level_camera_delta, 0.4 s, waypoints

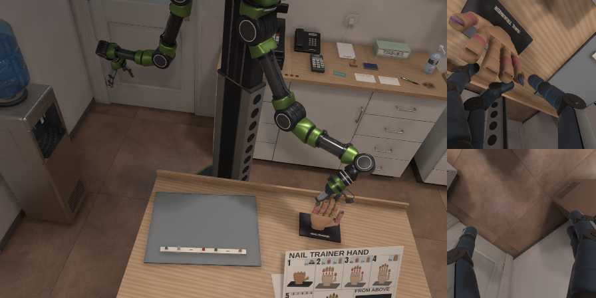R -529 1213 1739, 0 100 0, -72 0 -69, 126, tips 0 -75 146, 12 74 147, -12 74 147. L 468 1128 840, -24 97 3, -85 -19 -49, 42, tips 0 18 145, 12 -66 147, -12 -17 147. Base. Camera 2182, 4 71 70, 100 -6 0

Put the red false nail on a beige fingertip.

R500500500500500500500 L500496500500500500503t500502500i500500500m500500500 B500500500
